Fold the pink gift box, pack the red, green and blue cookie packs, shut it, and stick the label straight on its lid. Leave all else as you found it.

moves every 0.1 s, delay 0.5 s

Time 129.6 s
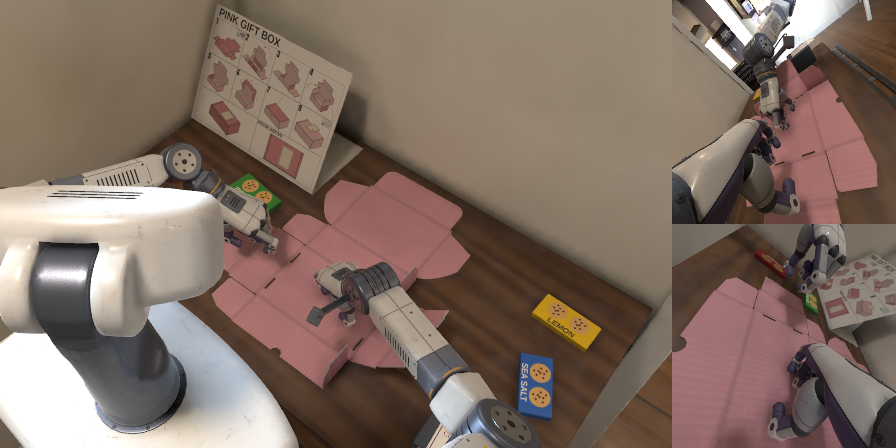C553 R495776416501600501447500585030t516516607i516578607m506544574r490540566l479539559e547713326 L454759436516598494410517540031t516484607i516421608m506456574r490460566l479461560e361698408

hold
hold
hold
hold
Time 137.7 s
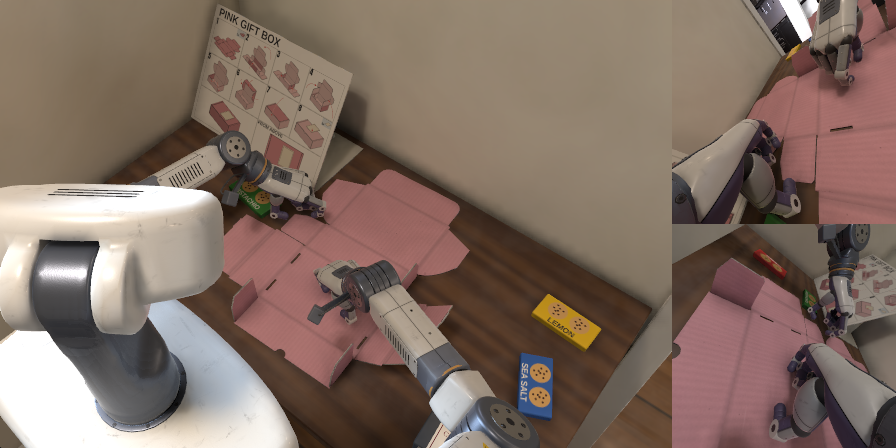C553 R495776417501600501447499585031t514515607i516579608m506544574r490540566l479539559e547713327 L477773469517599498402517511031t516485607i516421608m506456574r490460566l479461560e394716416

L507506497t501499500
L504504499t502499500
Ri500499500 L502501500t503500500
L501498500
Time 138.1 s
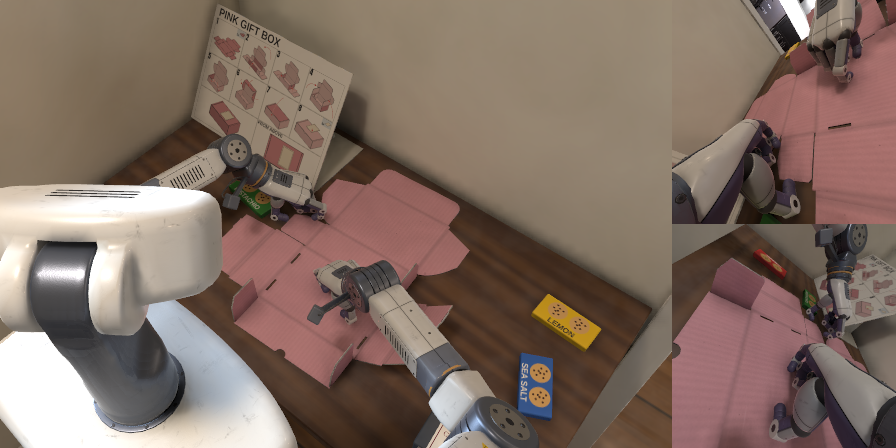C553 R495776417501600501447500585031t514515607i516579608m506544574r490540566l479539559e547713327 L478775468517599499402517511032t515485607i516421608m506456574r490460566l479461560e395716416

L501494501e495495502
L503489500
L506485499t499500500
Ri500499501 L508484496
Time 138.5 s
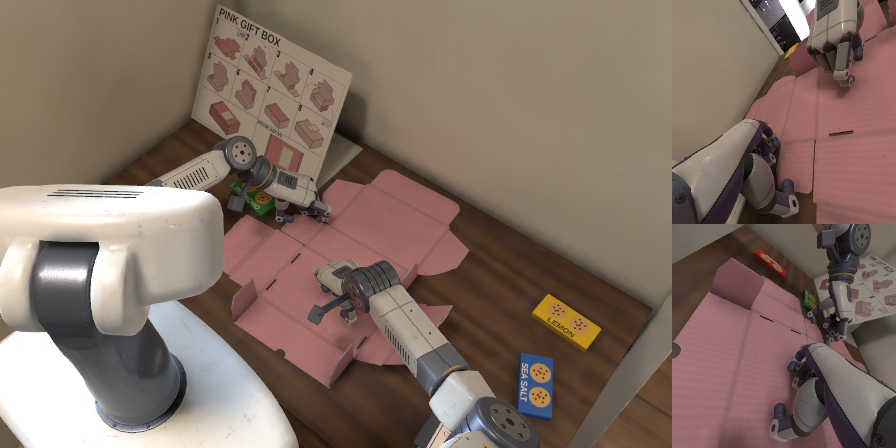C553 R495776417501600501447499585031t514515607i516579608m506544574r490540566l479539559e547713327 L480775467517599499402517511030t514484607i516421608m506456574r490460566l479461560e395717416

Ri500498501 L511483495
L513484492
L517486490
L519489488
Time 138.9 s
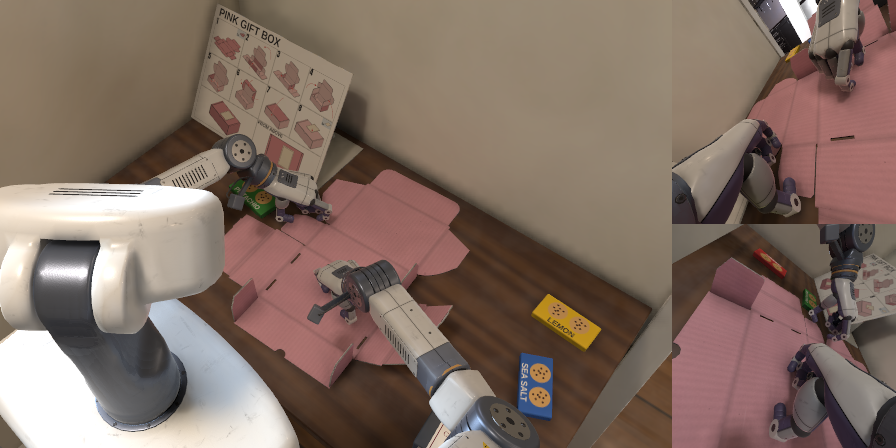C553 R495776417501600501447500585031t514515607i516579607m506544574r490540566l479539559e547713327 L480772466517599498402517511031t517484607i516421608m506456574r490460566l479461560e394715416

L521495487
Rt506498503i500498500 L521500487
L521505486
L521508487
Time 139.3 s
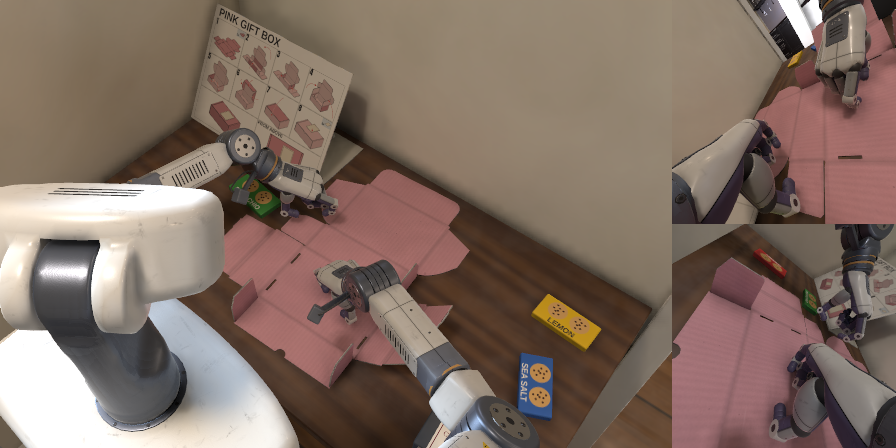C553 R495776417501600501447500585031t514515607i516579608m506544574r490540566l479539559e547713327 L483766464517599498402517511031t516484607i516421608m506456574r490460566l479461560e393714417

L521512487
L521515487
L519517489
L516520490
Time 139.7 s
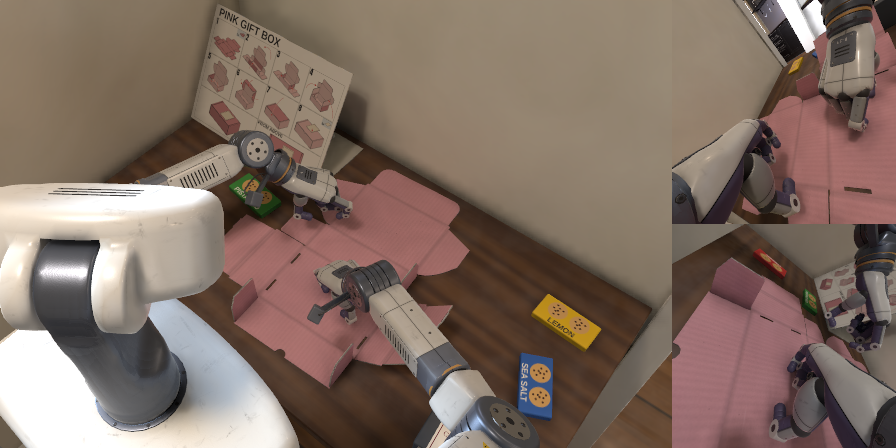C553 R495776417501600501447500585031t514515607i516579608m506544574r490540566l479539559e547713327 L491762458517599498402517511031t516484607i516421608m506456574r490460566l479461560e395714417

Rt506497504i500500501 L512521494
L508521496
L505515499
hold
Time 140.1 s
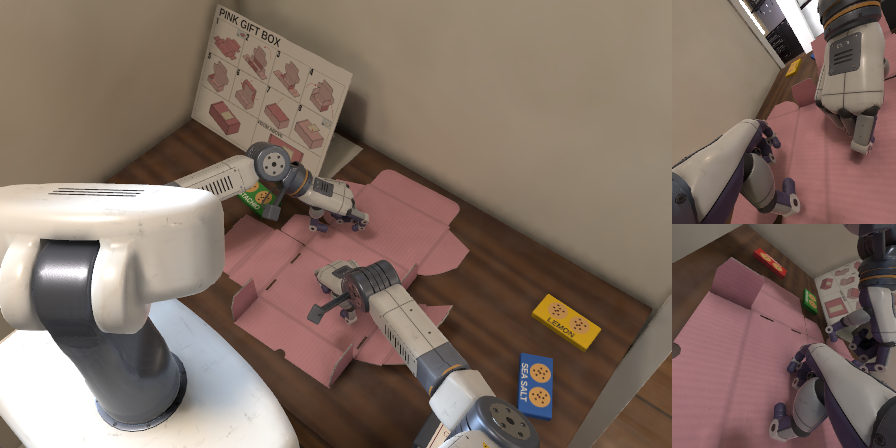C553 R496776417501600501447500585030t514516607i516578607m506544574r490540566l479539559e547713327 L499765452517599498402517511031t516484607i516421608m506456574r490460566l479461560e399717416

Rt505497504
hold
hold
Ri499501501 L496480505
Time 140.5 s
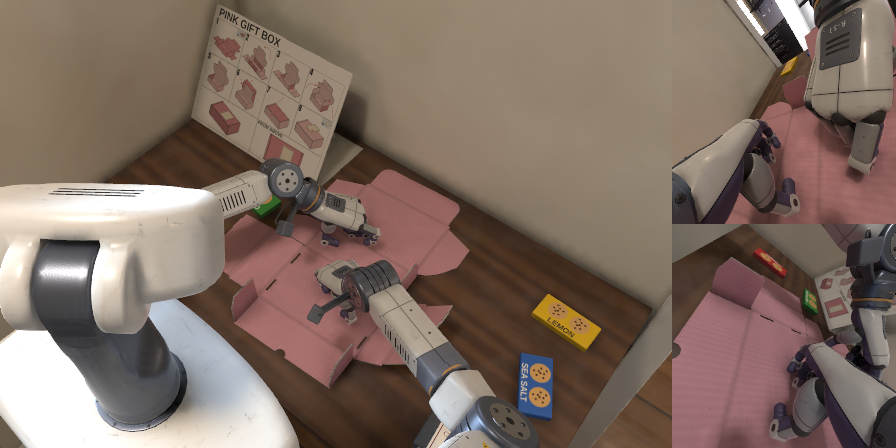C553 R496776417501600501447500585030t514516607i516578607m506544574r490540566l479539559e547713327 L504772449517599498402517511031t516484607i516421608m506456574r490460566l479461560e404721414

L490459508500501500500
Rt505498504 L477451513500502500500
L465462515499502500500
L453478519499502500500
Ri500502500 L446491519499502500500
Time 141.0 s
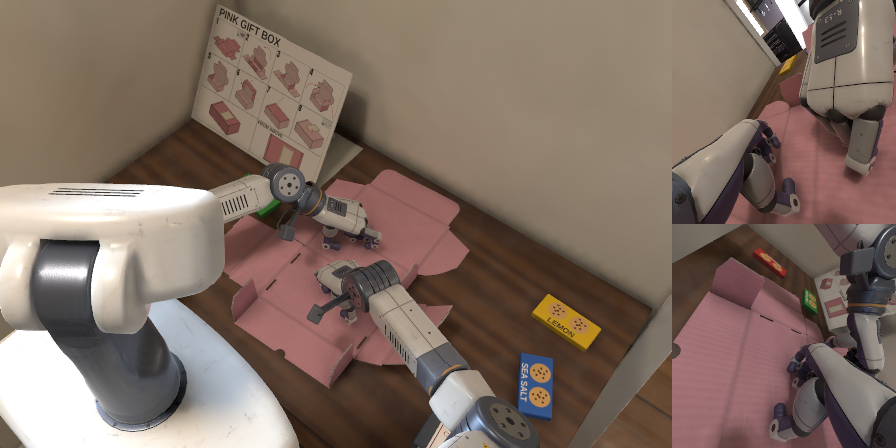C553 R495776417501600501447500585030t514516607i516578608m506544574r490540566l479539559e547713327 L505774448517599498402517511031t516484607i516421608m506456574r490460566l479461560e404721414

L442501518499502500500e458481497
Ri499502500 L441505516499502500500
L441510513500502500500
Rt505497504 L441514510499502501500
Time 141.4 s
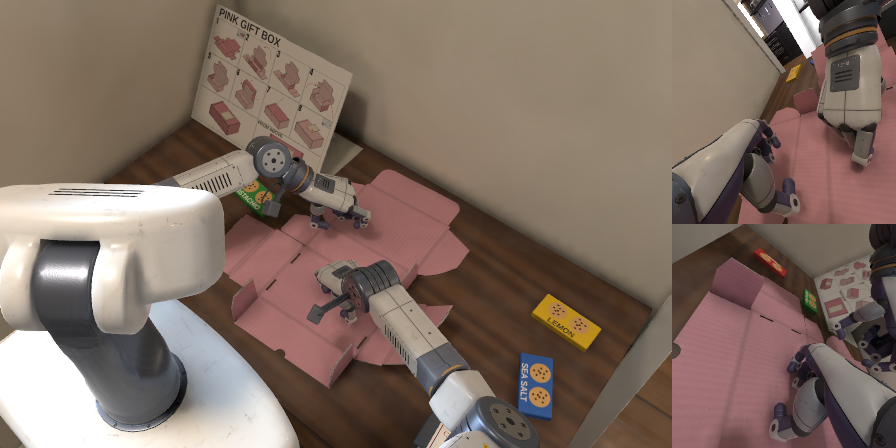C553 R495776417501600501447500585030t514516607i516578608m506544574r490540566l479539559e547713327 L497758452517599498402517513031t516484607i516421608m506456574r490460566l479461560e396715417

L442518507499502501500
L444521506499502500500
L454533504500502500500
L467542503500502500500
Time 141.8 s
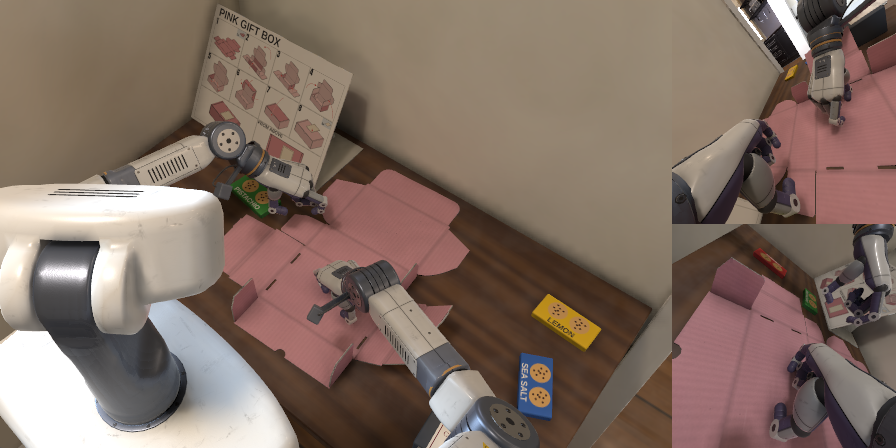C553 R495776417501600501447500585030t513516607i516578607m506544574r490540566l479539559e547713327 L478755457518598498403518515031t516484607i516421608m506456574r490460566l479461560e380708416

Ri500500501 L483534502
hold
hold
hold
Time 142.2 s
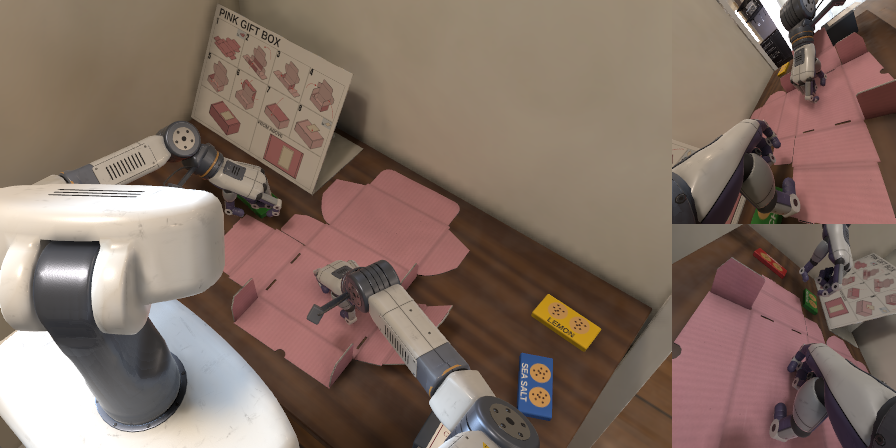C553 R495777417501600501447500585030t513516607i516579607m506544574r490540566l479539559e547713327 L453761459517598497403518518031t516484607i516421608m506456574r490460566l479461560e368703411

hold
L515492504500503501500
L531482506500505502500
L544482509500507502500
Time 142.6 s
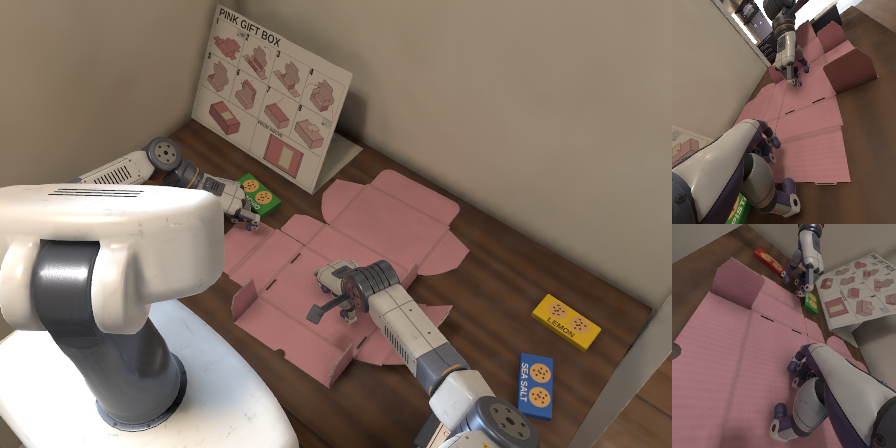C553 R495776417501600501447500585030t513516607i516579607m506544574r490540566l479539559e547713327 L444771459518598497404518520031t516484607i516421608m506456574r490460566l479461560e367706408

L549492512500507502500
Rt505498504 L550499514500507501500
L549504514500507501500
L542515512500508501500
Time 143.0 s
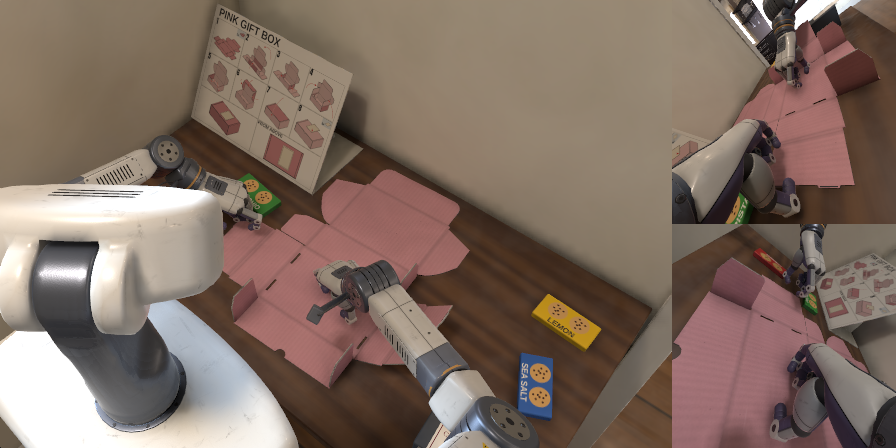C553 R495776417501600501447500585030t513516607i516578607m506544574r490540566l479539559e547713327 L447769460517598497404517522031t516484607i516421608m506456574r490460566l479461560e367706408

L533527508500507501500
L519529505500505501500
L508524503
L501517503
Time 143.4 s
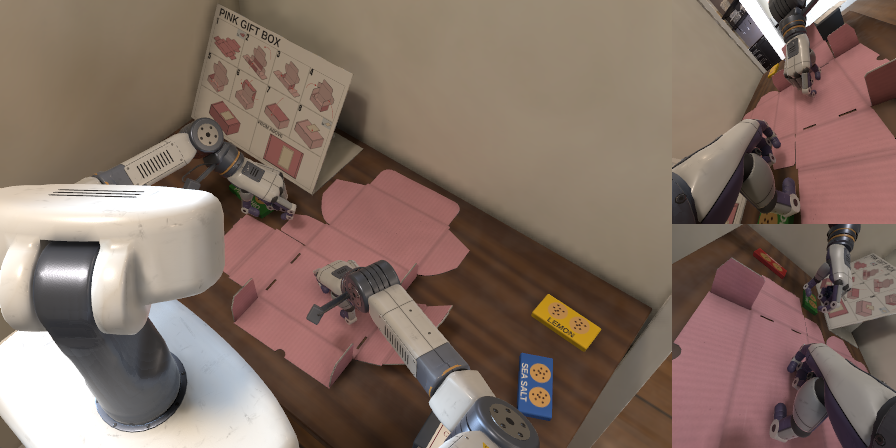C553 R495776417501600501447500585030t513516607i516578607m506544574r490540566l479539559e547713327 L465765464515599496406515530031t516484607i516421608m506456574r490460566l479461560e381709416

L500513502
hold
hold
hold
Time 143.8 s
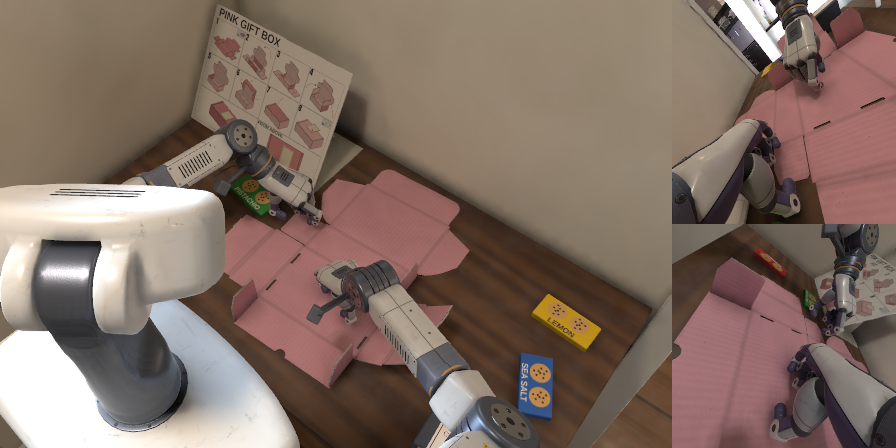C553 R495776417501600501447500585030t513516607i516578607m506544574r490540566l479539559e547713327 L476773466513599494409514538031t516484607i516421608m506456574r490460566l479461560e399713420

L503507500t500501500
L505507498
L508507496
L508506495498500499500
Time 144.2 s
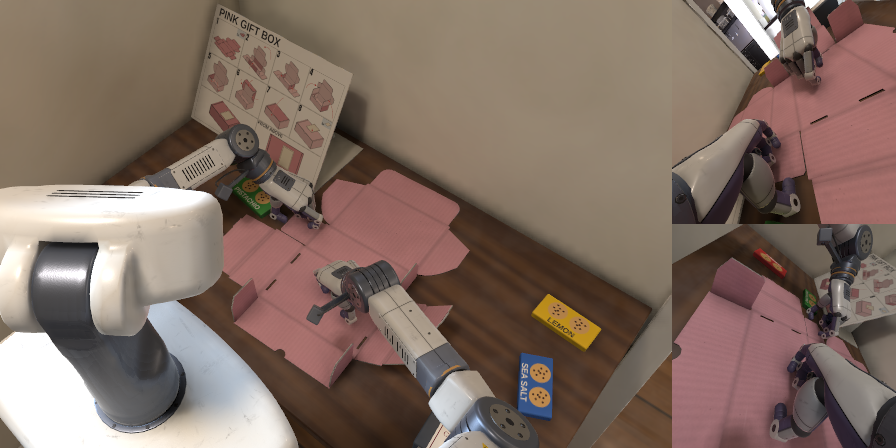C553 R495776417501600501447500585030t513516607i516578607m506544574r490540566l479539559e547713327 L476776466513599495409514538030t516484607i516421608m506456574r490460566l479461560e401714420

L508505495496500494500
L507504496494500488500
L506502497492500484500t501497499
L505501497492500483500t502496499
Rt505499504 L506500497493500486500t502495499
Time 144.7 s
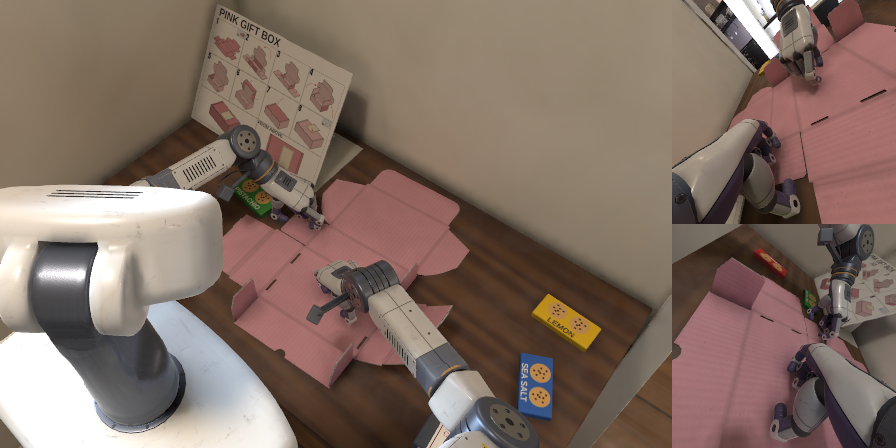C553 R495776417501600501447500585030t513516607i516578607m506544574r490540566l479539559e547713327 L477776465512599496408513538032t515485607i516421608m506456574r490460566l479461560e401714419

L507499497495500490500t502494499
L508498497t503493498
L508496496
Ri499501501 L509492495499500500500t504492497e495497501
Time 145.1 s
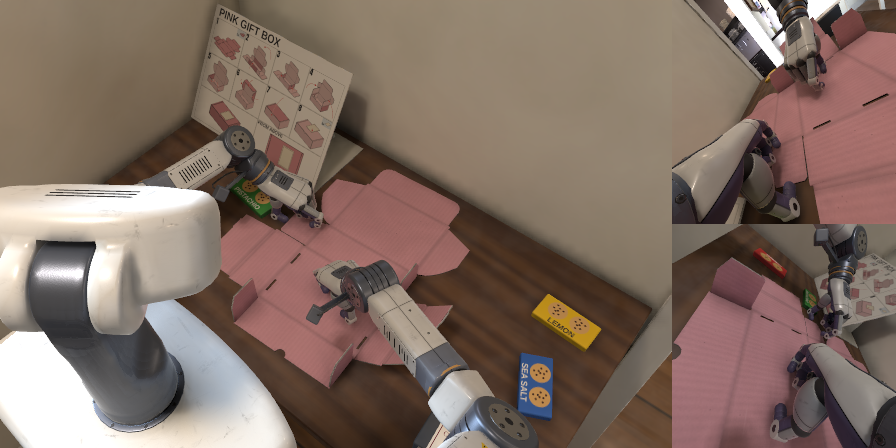C553 R495776417501600501447500585030t513515607i516578607m506544574r490540566l479539559e547713327 L477775465523597491410524537035t515488608i516421608m506456574r490460566l479461560e401716418

L510490494499500502500t504493497e492496501
L513488491500500504500t505493497
Rt505500503 L516488490501500505500t505494497
Rt506501503 L515493490501500504500
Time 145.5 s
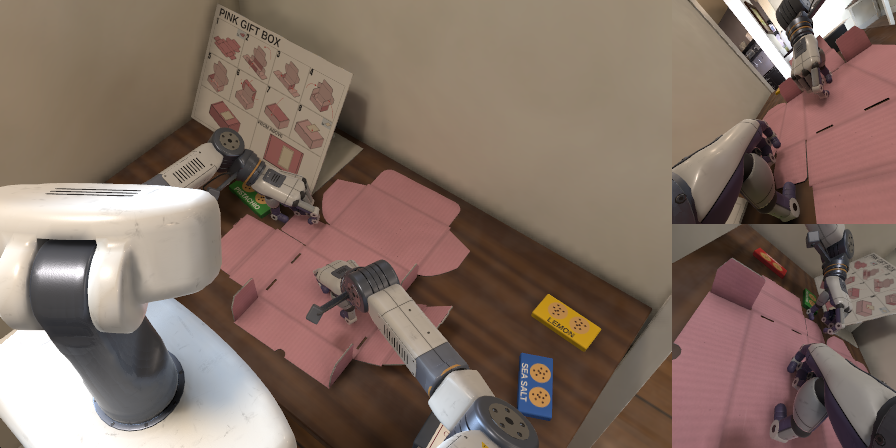C553 R495776417501600501448500585031t513515607i516578607m506544574r490540566l479539559e547713327 L477773465534593487414537536035t514488609i516421608m506456574r490460566l479461560e402717417

Lt505496498
Lt504498499
Lt504500500
Rt506501503 Lt504502501
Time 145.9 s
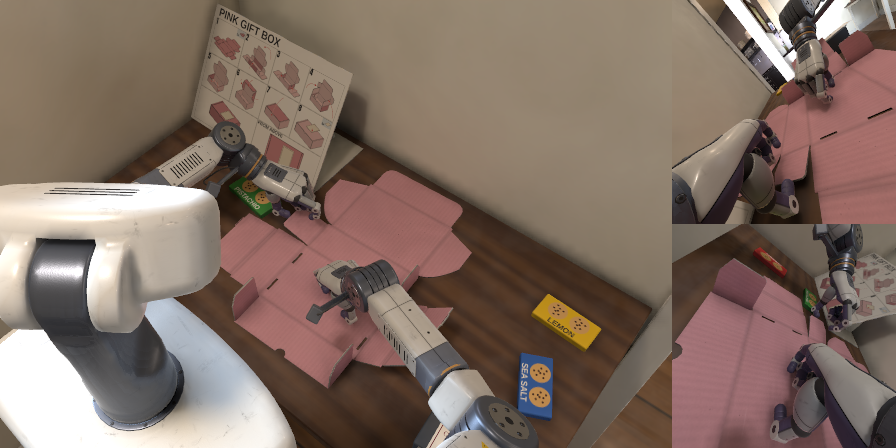C553 R495776417502600500448500585031t513515608i516578607m506544574r490540566l479539559e547713327 L478768465532594488413534536031t514484607i516421608m506456574r490460566l479461560e399715418

L508508494t503503501
L514502490498501499500t503503501
L520498485498502500500t504503501
L524497482
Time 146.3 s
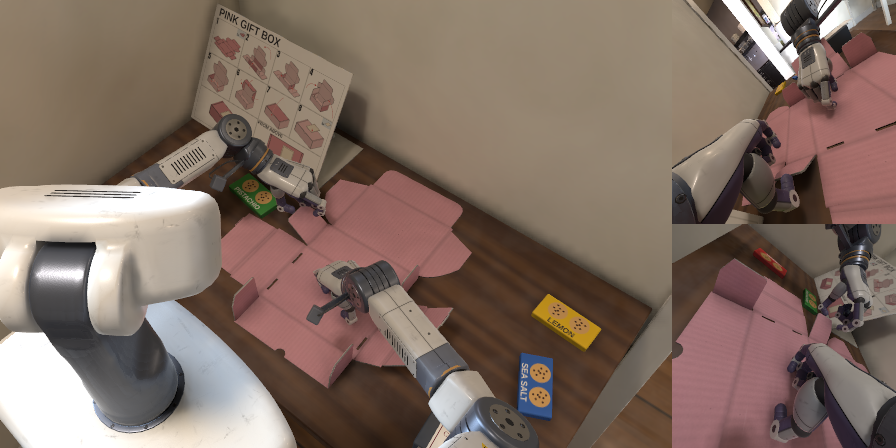C553 R495776417501600501447500585031t513515607i516578607m506544574r490540566l479539559e547713326 L480764463528595490412530537026t516479605i516421608m506456574r490460566l479461560e398714419

Rt506502503 L526502480499500502500t503502501
L526508480500500503500t503503501
Rt507501503 L525514481500500504500
L523520483500500504500t502506501
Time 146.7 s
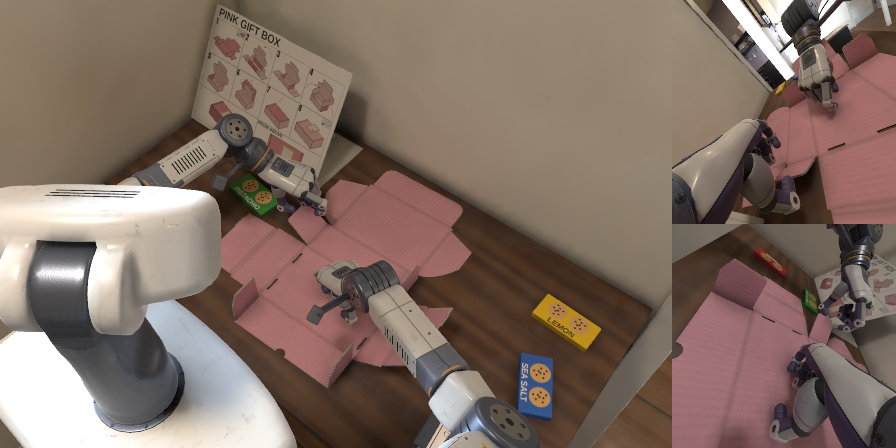C553 R495776417501600501447500585031t513515607i516578607m506544574r490540566l479539559e547713326 L481763463528595490412530538029t516482606i516421608m506456574r490460566l479461560e398714419

L521523484500500505500t502509502
Ri500500501 L522518486501499504500t500506501
L520515487502500504500t499502500
L518518488501500503500
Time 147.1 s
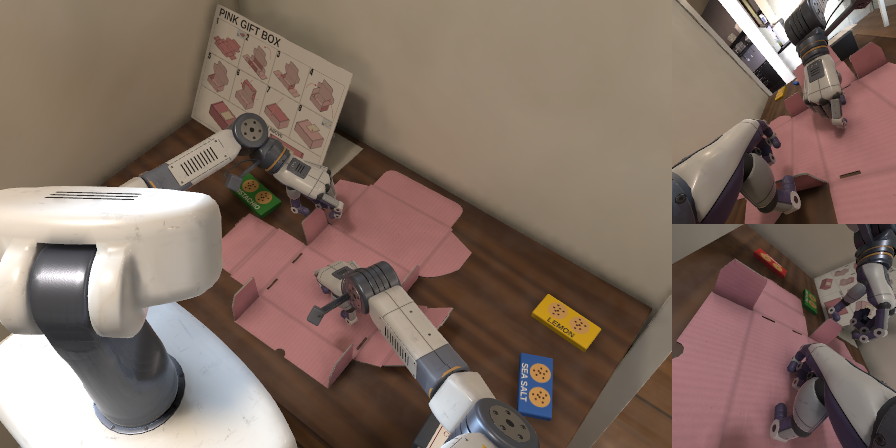C553 R496776417501600501447500585030t513516607i516579607m506544574r490540566l479539559e547713326 L489758456526596490412527539027t517481606i516421608m506456574r490460566l479461560e399714419

L515521491500500502500t498499499
L511523494t498498499
Rt507502503 L508520497
L504513500t499499499
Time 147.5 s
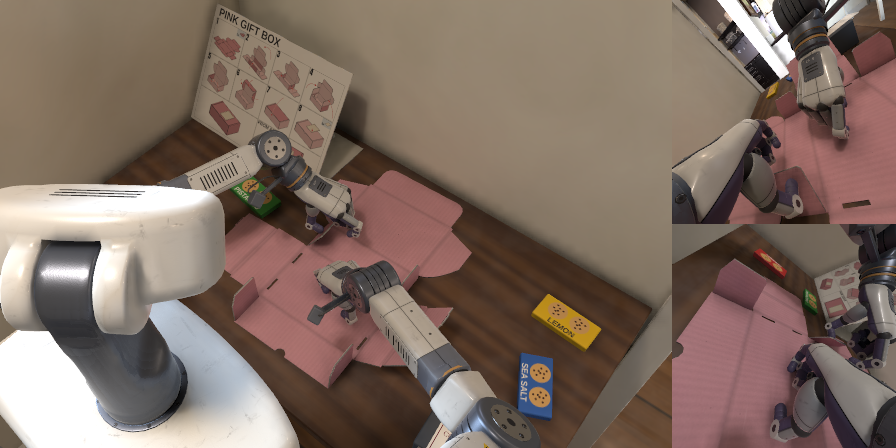C553 R496776417501600501447500585031t513516607i516579607m506544574r490540566l479539559e547713326 L497764450519598492410521539034t519487608i516421608m506456574r490460566l479461560e404717418

Ri499500501 Lt499499499
L501506501500500500500
Rt508502503 Lt499499499
hold
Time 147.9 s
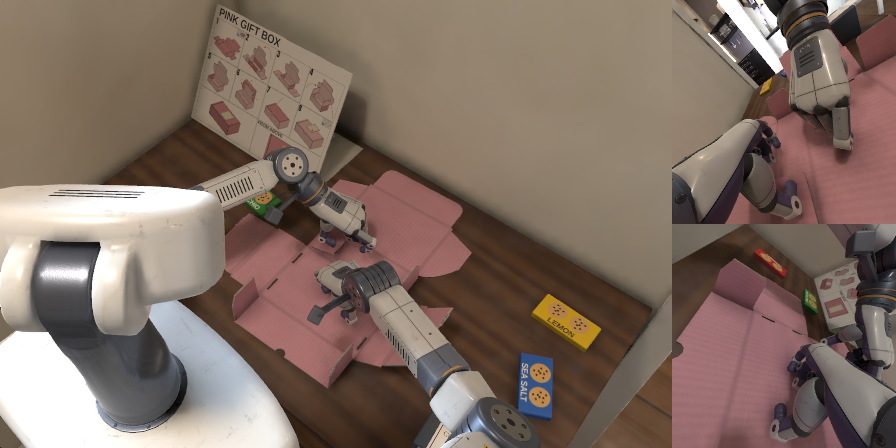C553 R496776417501600501447500585031t513516607i516579608m506544574r490540566l479539559e547713326 L503771445516598493410517539033t517487608i516421608m506456574r490460566l479461560e409719417

L501503502
Ri500499501 L498487505499499500500
L494466509499498500500
L482454516499496499500e474481513
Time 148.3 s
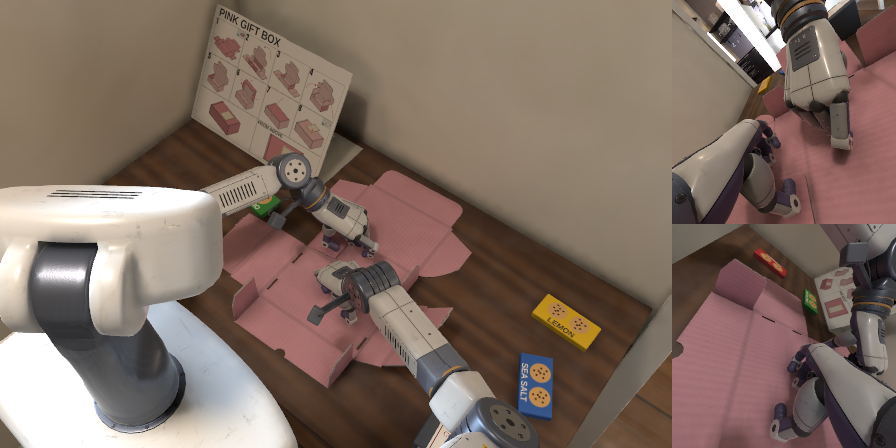C553 R496776417501600501447500585031t513516607i516579608m506544574r490540566l479539559e547713326 L504773445516599494410517539031t516485607i516421608m506456574r490460566l479461560e410720416

L469458519499496499500t501501500
L456474523499496500500
L449488524499496500500
L444499524500496500500
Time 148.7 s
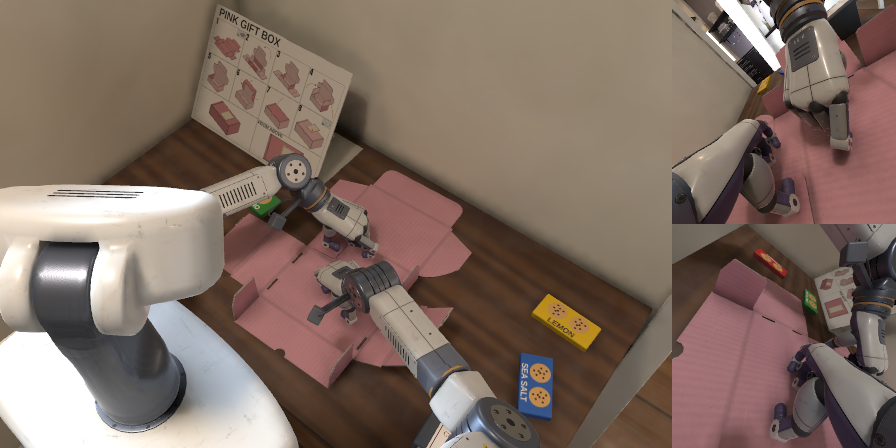C553 R496776417501600501447500585031t513516607i516579608m506544574r490540566l479539559e547713326 L504773445515599494410517539030t515484607i516421608m506456574r490460566l479461560e409720416

L442505521500496500500
L441510517499496500500
L441513514499496500500
L441517511499496501500
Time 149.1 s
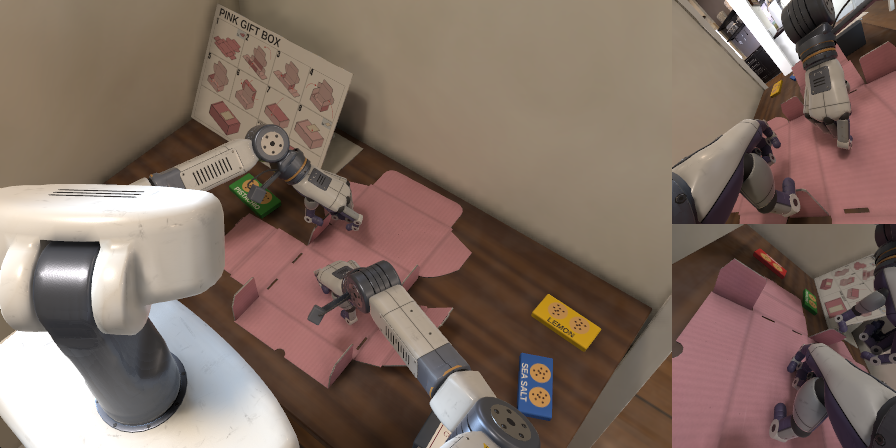C553 R496776417501600501447500585030t514516607i516578608m506544574r490540566l479539559e547713326 L493756450517598494408517534031t516484607i516421608m506456574r490460566l479461560e398713420

L443520510500496501500
L452530508500496501500
Ri499500501 L464541506500496500500
L481536504499497500500
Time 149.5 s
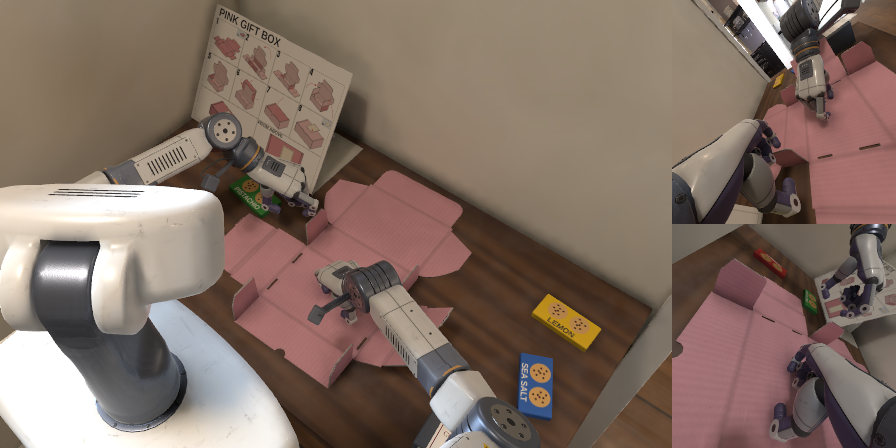C553 R496776417501600501447500585030t514516607i516578608m506544574r490540566l479539559e547713326 L472756458517598495406518529031t516484607i516421608m506456574r490460566l479461560e382708417

Rt508503503 L492521503
hold
hold
L501509502
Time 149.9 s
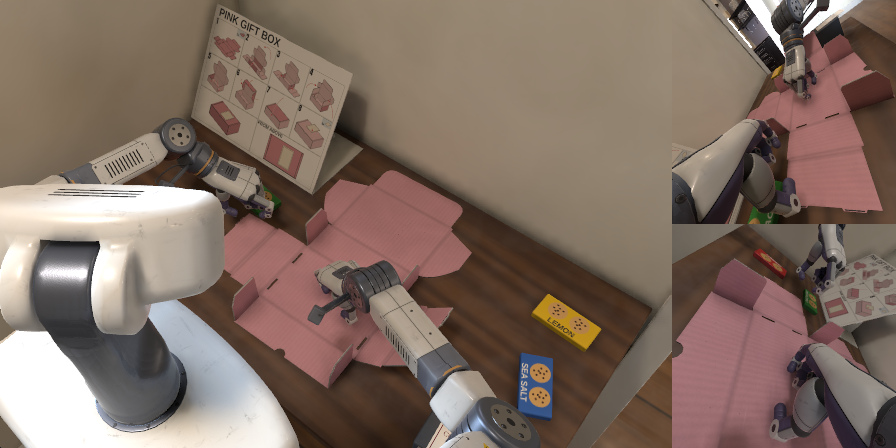C553 R496776417501600501447500585030t514516607i516578608m506544574r490540566l479539559e547713326 L450763460517599497404517524031t516484607i516421608m506456574r490460566l479461560e369704411

L501516502
L501518502500500501500
L501514502500500502500
L502509502500500503500
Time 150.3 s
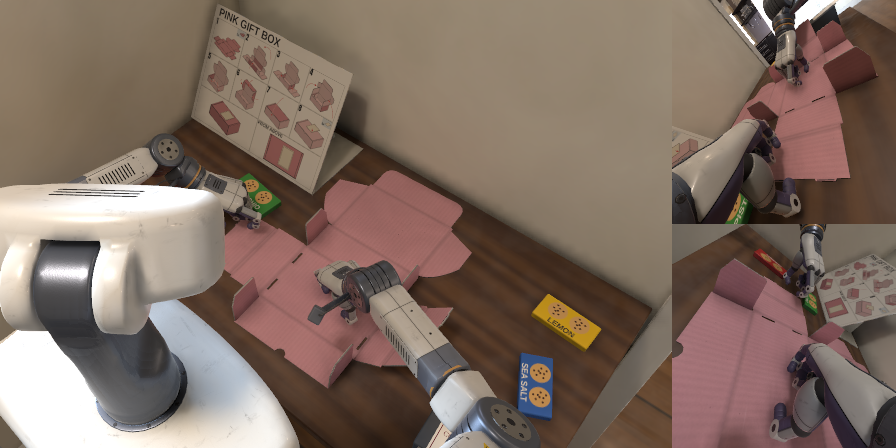C553 R496776417501600501447500585030t514516607i516578608m506544574r490540566l479539559e547713326 L445772461517598496404518521031t516484607i516421608m506456574r490460566l479461560e369707409

L502507501500500503500e500497503
L505507499
L507506497t499500500
Ri500499500 L508505496498500497500
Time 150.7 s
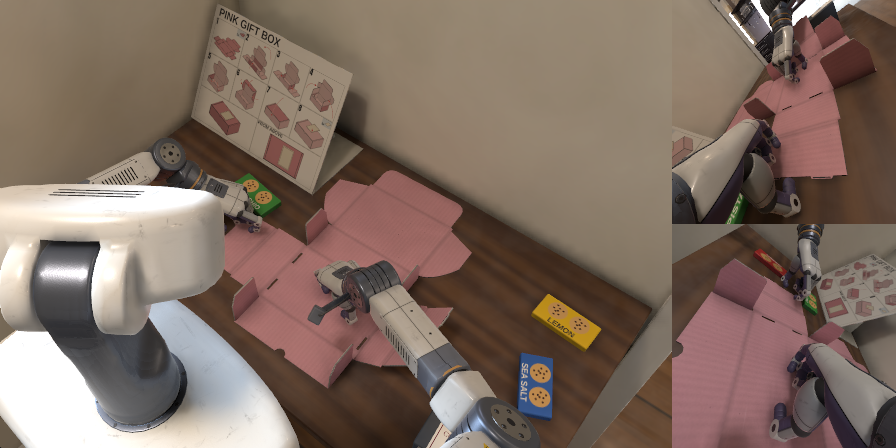C553 R496776417501600501447500585030t514516607i516578608m506544574r490540566l479539559e547713326 L445775461517599497404517521031t516484607i516421608m506456574r490460566l479461560e370709409

L506504496498500493500
L506501497497500488500t501499500
L505499497496500486500
L505496498496500487500t503497499
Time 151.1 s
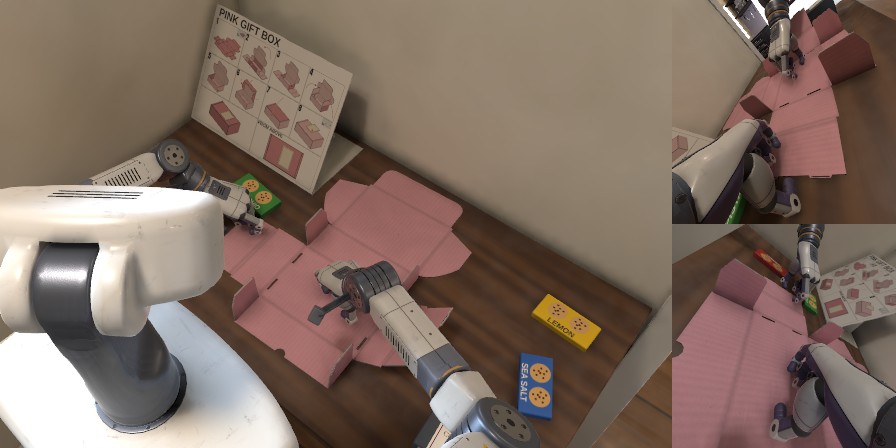C553 R496776417501600501447500585030t514516607i516579608m506544574r490540566l479539559e547713326 L445776461513599498403513521031t516484607i516421608m506456574r490460566l479461560e370708410

L506494498497500491500
L508490497498500497500t504495498
L511487494499500501500
L515484492500500504500t505494497
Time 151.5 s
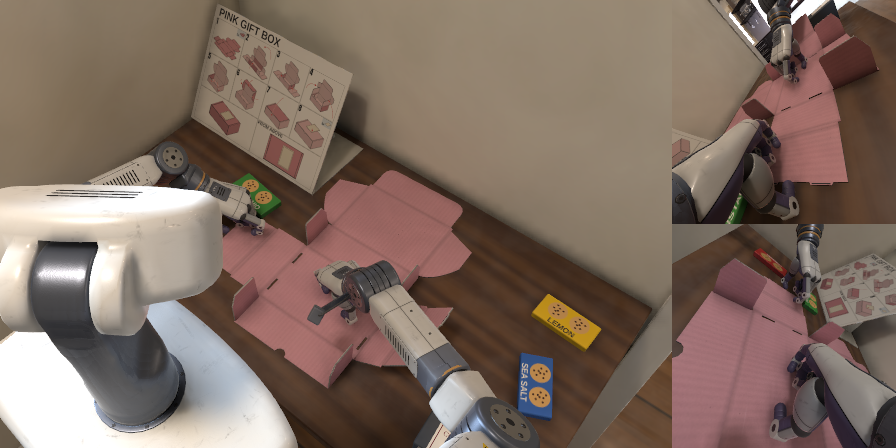C553 R496776417501600501447500585030t514516607i516578607m506544574r490540566l479539559e547713327 L446775460519598497404520521033t514487608i516421608m506456574r490460566l479461560e370709408

L518483489500500506500t505493497
Ri499500501 L521484487500500507500t505492496
L521488486499500506500t506492497
Ri499501501 L511493493499499504500t505493497
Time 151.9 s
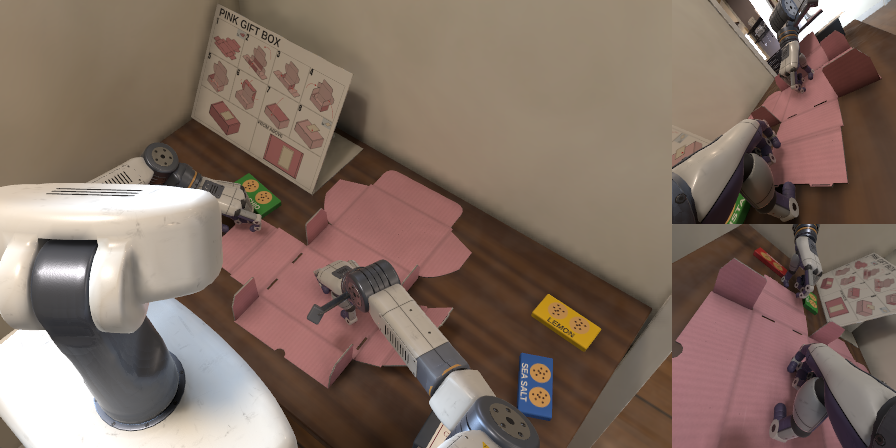C553 R496776417502600500447501585030t514515607i516578607m506544574r490540566l479539559e547713327 L447772460530595495407530521034t513488609i516421608m506456574r490460566l479461560e370710406

L498501503499499503500
L485516514
Rt507503503 L480528519t500502501
L484536515t497505502e510513498
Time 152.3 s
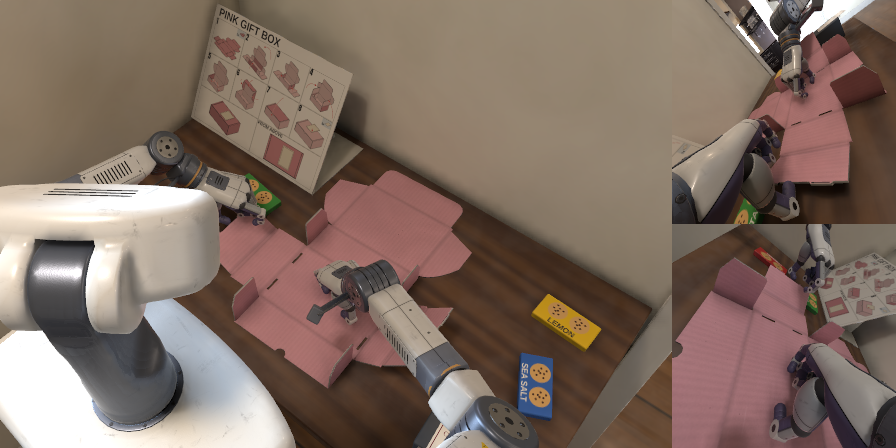C553 R496776417502600500447501585030t514515607i516578607m506544574r490540566l479539559e547713327 L449764458522598497405522522033t514486607i516421608m506456574r490460566l479461560e366704409

L494534507t497505502
L510524495
L522510486
L525495483
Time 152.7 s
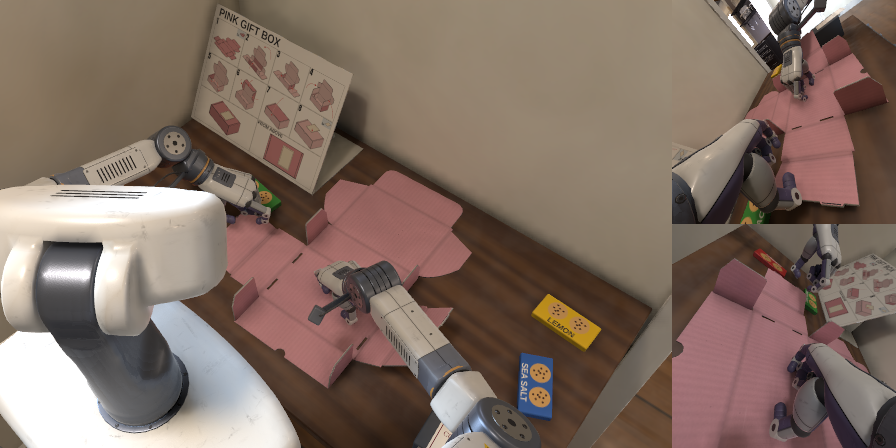C553 R496777417501600501447500585030t514516607i516579607m506544574r490540566l479539559e547713326 L450763457516599497404517522025t519479605i516421608m506456574r490460566l479461560e366702410

L521485486
L519482487
L520484486
L519482488
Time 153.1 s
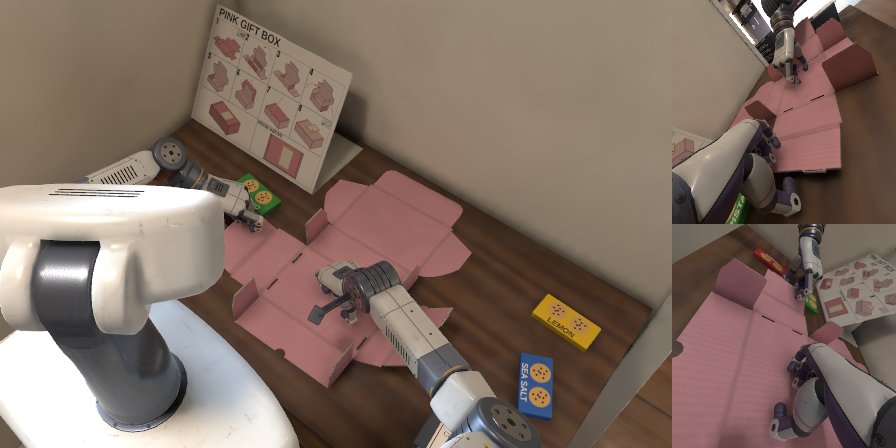C553 R496777417501600501447500585030t514516607i516578607m506544574r490540566l479539559e547713326 L447774460517598496404518521030t516484607i516421608m506456574r490460566l479461560e370707409

L517478490
L518473489
Rt507503503 L523471485
L530473480l500501500
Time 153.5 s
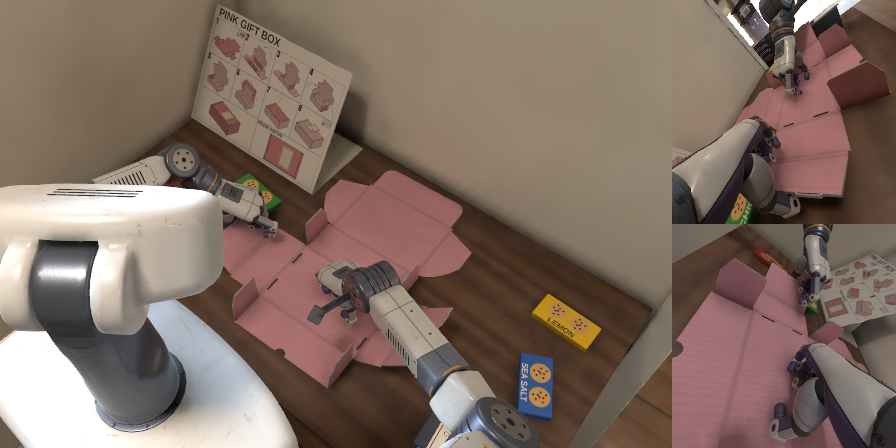C553 R496777417501600501447500585030t514516607i516578607m506544574r490540566l479539559e547713326 L454769454517599497404517521031t516485607i516421608m506456574r490460566l479461560e369706409

L534480476t502496499
L536488475t503495499
L534493476
Ri499500502 L525485483
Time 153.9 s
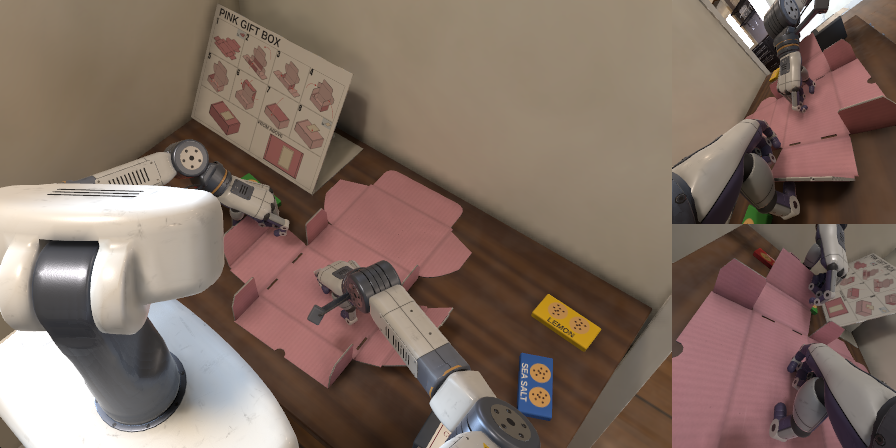C553 R496777417501600501447500585030t514516607i516578607m506544574r490540566l479539559e547713326 L461761449517599497404517521033t515486608i516421608m506456574r490460566l479460560e367703410

L516473490t502497499l500501500
L510462496
Rt507503503 L508463497t502496497
L505478499t501498498
